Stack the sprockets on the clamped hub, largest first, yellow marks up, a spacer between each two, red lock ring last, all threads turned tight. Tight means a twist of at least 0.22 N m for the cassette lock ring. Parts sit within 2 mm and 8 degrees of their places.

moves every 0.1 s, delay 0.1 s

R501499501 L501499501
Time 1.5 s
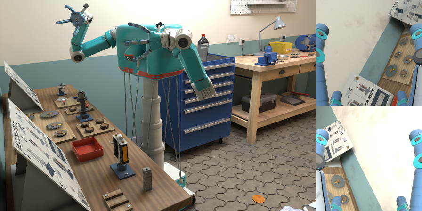C520 R387511611489507401401511512126t500427623i572500623m500572623r428500623e362565694 L475533526402507519520504598126t500573623i573500623m500427623r427500623e553590544

hold
R501501500502500503500
R501505500504499506500
R502509500506498510500
R502513500509498514500
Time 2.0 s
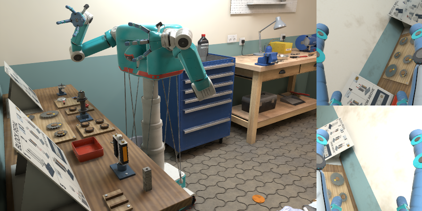C520 R387513611489510401401504511126t500427623i572500623m500572623r428500623e362564696 L475533526402507519520503598126t500573623i573500623m500427623r427500623e553590544

R502517501511497518500
R501521502514496521500
R500526504516494523500
R498529506518493525500e495482523 L500498500
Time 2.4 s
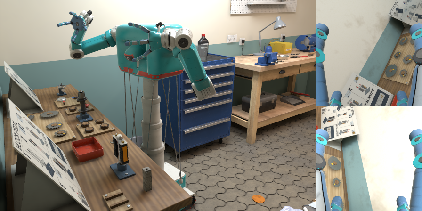C520 R387522611489525404403475505126t500427623i572500623m500572623r428500623e359559702 L475533526402507519520503598126t500573623i573500623m500427623r427500623e553590544

R496533510520491527500e496478527
R494535514522490528500e497476527
R492538518525488528500e497476529
R489538522526486527500e500474529
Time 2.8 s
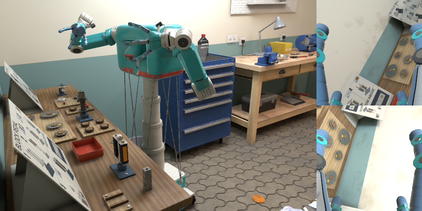C520 R385538616487548413422441479126t500427623i572500623m500572623r428500623e358549714 L475533526402507519520503598126t500573623i573500623m500427623r427500623e553590544

R487539528527484525500e503473531
R486538533528483523500e505472530
R486536538528482520500e507474531
R486533542527481517500e510473531 Le501500500
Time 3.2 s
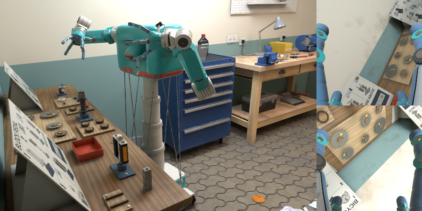C520 R379555629483573434455435439126t500427623i572500623m500572623r428500623e360538727 L475533526402507519520504598126t500573623i573500623m500427623r427500623e553589544

R486531545527481514500e512474531
R488526547526481511500e514473529
R490522548524481507500e517473527
R492519549523482504500e518476526
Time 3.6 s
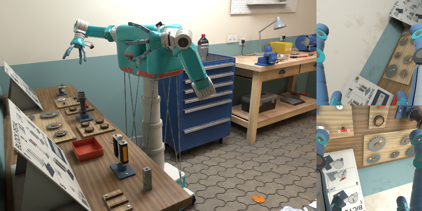C520 R373569649482590461488459410126t500427623i572500623m500572623r428500623e366526741 L475533526402507519520503598126t500573623i573500623m500427623r427500623e554590544

R495515547520483501500e519478523
R498512544517484499500e519481521
R500509541515485497500e518484519
R502507538513487496500e517487516
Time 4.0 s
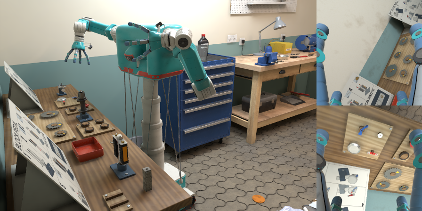C520 R371576669488598484512485402126t500427623i572500623m500572623r428500623e375517750 L475533526402507519520504598126t500573623i573500623m500427623r427500623e554589544

R503504533510489495500e517487514
R504503529508491495500
R504501523506492496500
R504501518505494496500
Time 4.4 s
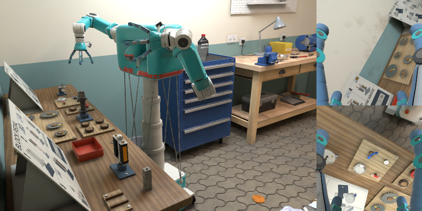C520 R373578682496600496526497404126t500427623i572500623m500572623r428500623e382512756 L475533526402507519520503598126t500573623i573500623m500427623r427500623e554589544

R502500513503496497500
R501500508502498499500
R501499504501499500500
R501499501
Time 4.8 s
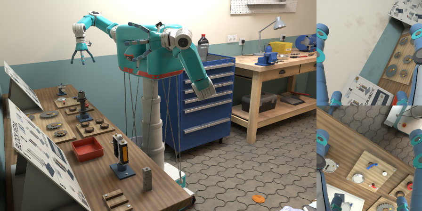C520 R374578687500600500532500405126t500427623i572500623m500572623r428500623e384511757 L475533526402507519520504598126t500573623i573500623m500427623r427500623e554589544

hold
hold
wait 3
R501498500
hold
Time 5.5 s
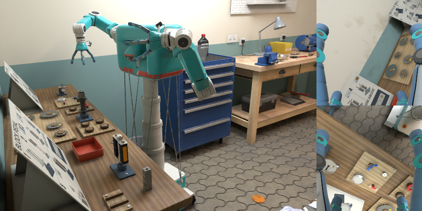C520 R374578687500600500532500405126t500427623i572500623m500572623r428500623e384511757 L475533526402507519520504598126t500573623i573500623m500427623r427500623e554589544

hold
hold
B499500504
B498500512
L501499501 B496500525
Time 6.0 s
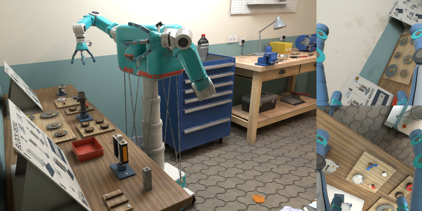C520 R374578687500600500532500405126t500427623i572500623m500572623r428500623e383511757 L475533526402507519519503598126t500573623i573500623m500427623r427500623e555589545

L502499501 B493500538
R501498500 L503499501 B491501548
B490502557
B488503567
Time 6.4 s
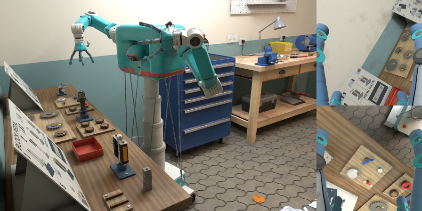C520 R373578678500600500542500409126t500427623i572500623m500572623r428500623e373511747 L491533528401507508509504600126t500573623i573500623m500427623r427500623e570590558

B487503577
L501498502 B486504584
R500499500 B486506589
R500499498 L501499499 B486507594
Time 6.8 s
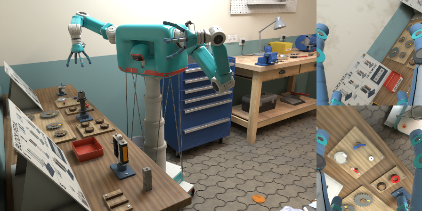C520 R374578661500600500558500419126t500427623i572500623m500572623r428500623e361511729 L518533536401507490490504599126t500573623i573500623m500427623r427500623e590590580

L501499500 B486508598
B487509597
B488511595
B489512590
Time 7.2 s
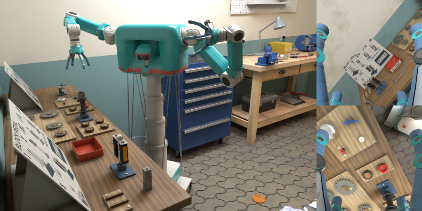C520 R379578642500600500574500433126t500427623i572500623m500572623r428500623e352511705 L546533551405507469469504595126t500573623i573500623m500427623r427500623e607590609

B491513581
B493514570
R500499500 B494515555
L499499499 B495516541
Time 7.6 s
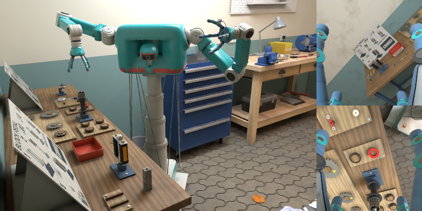C520 R385578626500600500585500447126t500427623i572500623m500572623r428500623e348511684 L566533566412507453453504588126t500573623i573500623m500427623r427500623e615590632

R499499502 B497517528
L499499499 B500518516
B506518514
B513518517
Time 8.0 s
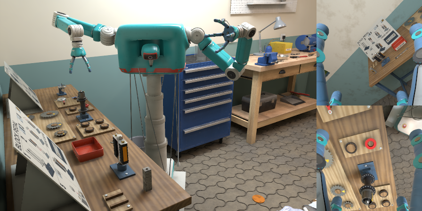C520 R389578618500600500589500454126t500427623i572500623m500572623r428500623e347511672 L574533572416507446446504584126t500573623i573500623m500427623r427500623e618589641

B521518516
R500500499 B529517521
B535517531
B541518540
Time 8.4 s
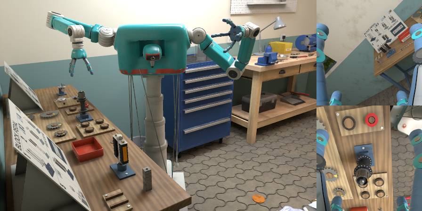C520 R396578595500600500594500465126t500427623i572500623m500572623r428500623e348511641 L585533571423507436436504577126t500573623i573500623m500427623r427500623e621589644

B546518548
B550518555
L500499500 B552519559
R500499499 L500499501 B554519561
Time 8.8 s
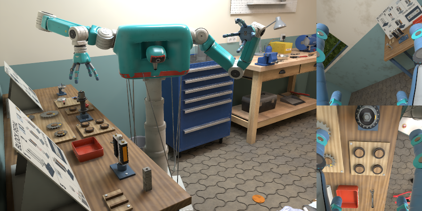C520 R413578556500600500599500484126t500427623i572500623m500572623r428500623e357511590 L603533570437507422422504563126t500573623i573500623m500427623r427500623e623589649

B554521561
B553522560
B550523557
B547524551
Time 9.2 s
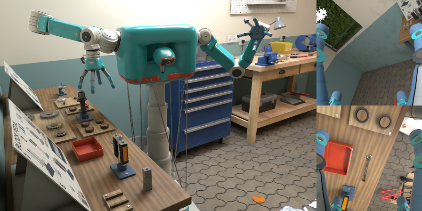C520 R440578516500600500600500507126t500427623i572500623m500572623r428500623e378511536 L622533573457507410410504544126t500573623i573500623m500427623r427500623e624590655

B542526542
B536527533
L500499501 B529528524
R499498502 L499498501 B522529513
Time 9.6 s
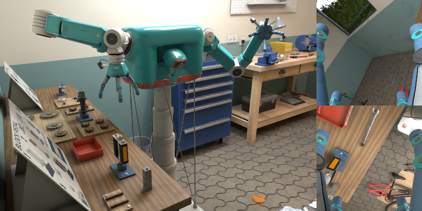C520 R468578489500600500597500525126t500427623i572500623m500572623r428500623e400511501 L636533578473507404404503527126t500573623i573500623m500427623r427500623e623590659

B515530501
R498498503 B507531490
L498498502 B503532479
B502531486
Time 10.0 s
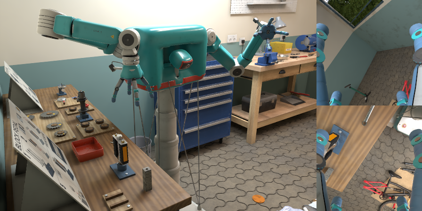C520 R472578485499600500597501526126t500427623i572500623m500572623r428500623e402511500 L640533575474507404403503526126t500573623i573500623m500427623r427500623e626589655

B503529489
B505529477
R500500499 B507529466
B508529454
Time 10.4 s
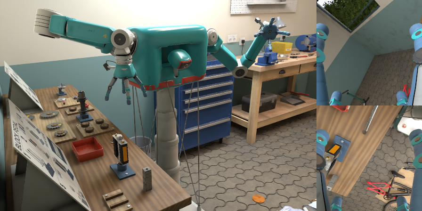C520 R469578486500600500597500523126t500427623i572500623m500572623r428500623e399511503 L639533571472507404404503529126t500573623i573500623m500427623r427500623e629589650

L498499501 B508528444
R499499500 L499499499 B509527435
B510526428
L500499499 B511526418
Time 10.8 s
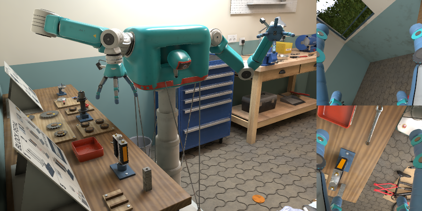C520 R457578490500600500599500511126t500427623i572500623m500572623r428500623e390511517 L637533555461507408408504540126t500573623i573500623m500427623r427500623e636589633

B511524408
R499499500 B510523401
B510522398
L500499500 B510519397
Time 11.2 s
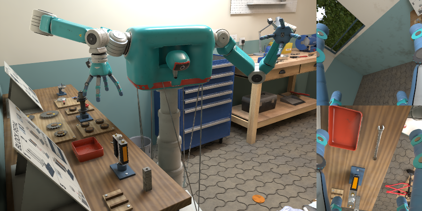C520 R440578501500600500600500491126t500427623i572500623m500572623r428500623e379511542 L629533527443507418418504558126t500573623i573500623m500427623r427500623e645589603

B510517395
R499499500 B509515391
B509513390
B509511393
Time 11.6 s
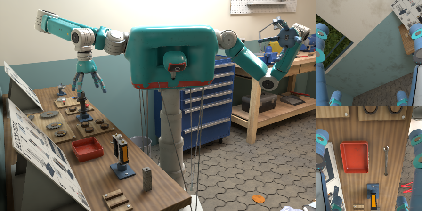C520 R423578518500600500594500467126t500427623i572500623m500572623r428500623e374511573 L612533497425507435435503576126t500573623i573500623m500427623r427500623e646589566

B509507397
B509506399
B509504404
L501499501 B509502411
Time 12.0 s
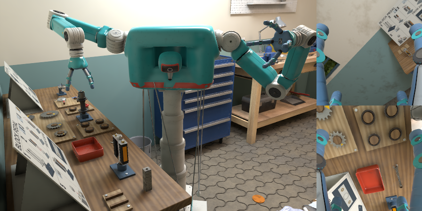C520 R410578540500600500583500444126t500427623i572500623m500572623r428500623e377511606 L588533472410507456456504590126t500573623i573500623m500427623r427500623e638589530

R500499500 B509499417
B510498422
B510497427
B509495435
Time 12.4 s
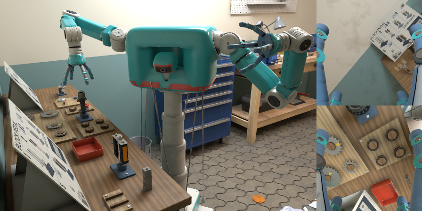C520 R403578560500600500569500427126t500427623i572500623m500572623r428500623e385511631 L562533456403507476477504597126t500573623i573500623m500427623r427500623e625589502

R500499500 L501499501 B508494443
B507492453
B507491462
R500499499 L501499500 B505490471
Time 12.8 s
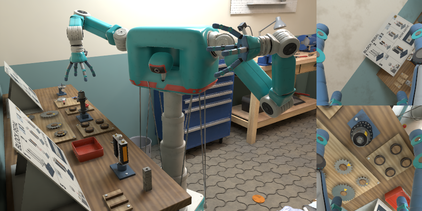C520 R401578576500600500556500417126t500427623i572500623m500572623r428500623e394511648 L541533447401507493493504600126t500573623i573500623m500427623r427500623e611590484

L501499500 B504490482
B502489488
R501498500 L502498501
hold
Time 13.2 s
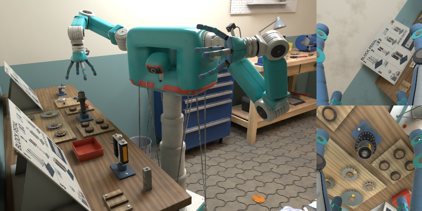C520 R401578580500600500551500414126t500427623i572500623m500572623r428500623e396511651 L533533444400507498498503600126t500573623i573500623m500427623r427500623e607589479

hold
hold
R494506491500498500500 B500500500
R486514480500496500500
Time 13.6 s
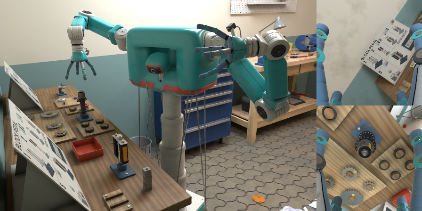C520 R400578580499600500551500414126t500427623i572500623m500572623r428500623e394512649 L534533444400507498498504600126t500573623i573500623m500427623r427500623e606589478

R476523466500494500500
R472528458500492500500
R472530454500491500500
R470530450500491501500
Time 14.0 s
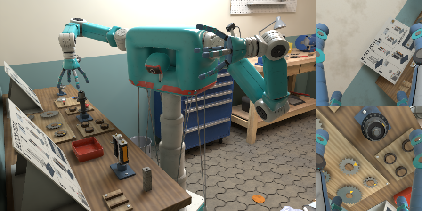C520 R390589564500600500560500420126t500427623i572500623m500572623r428500623e382528632 L534533443400507498498504600126t500573623i573500623m500427623r427500623e607589478

R470529448500491501500
R471528448500491501500e491529448
R472527448500491501500e496526448
R471526448500491501500e501525447
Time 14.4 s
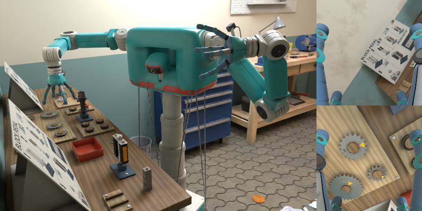C520 R378602542501600501570500429126t500427623i572500623m500572623r428500623e378541610 L534533444400507498498503600126t500573623i573500623m500427623r427500623e607589479

R471526448500490501500e506523445
R472526448499491501500e511520443
R475527453499492501500e515518442
R478528459499492501500
